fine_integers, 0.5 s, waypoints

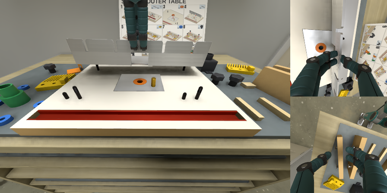R 365 -438 106, -1 1 -100, -36 93 1, 36, tips 0 -27 146, 12 26 147, -12 26 147. L 477 15 134, 38 -1 -92, 92 -1 38, 1, tips 0 9 145, 12 -9 146, -12 -9 146. Base. Head 0 38. Camera 189 0 178, 79 0 -62, 0 -100 0
36510,-43780,10567,5663,-30828,-139,3577,0,-2718,14571,1151,2552,14668,-1151,2587,14670,47745,1459,13379,20117,19907,3923,61,0,860,14456,1152,-911,14571,-1152,-911,14632,0,0,0,-13,6644

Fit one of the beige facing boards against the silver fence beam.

36459,-43716,7206,5732,-30822,-116,3540,0,-2713,14577,1151,2589,14676,-1152,2569,14692,47491,1466,13278,20082,19872,3977,0,0,-1862,12724,1152,1297,13427,-1152,1341,13424,-7,6,0,-15,6638
